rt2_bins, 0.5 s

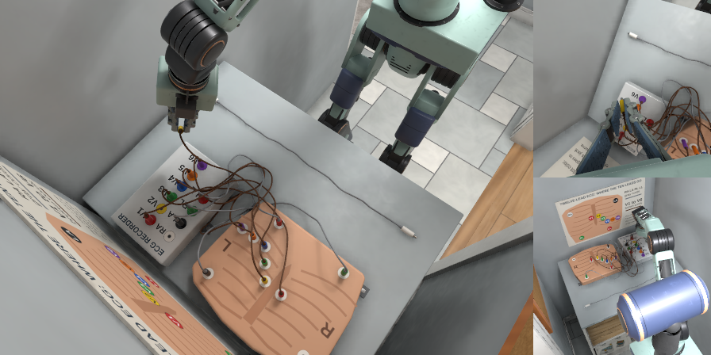R 617 -234 190, 12 -32 -94, -61 73 -32, 11. Base. Camera 800 171 828, -28 -28 -92, -61 79 -5

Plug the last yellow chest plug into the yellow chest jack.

0 181 141 126 173 90 82 255 128 128 128
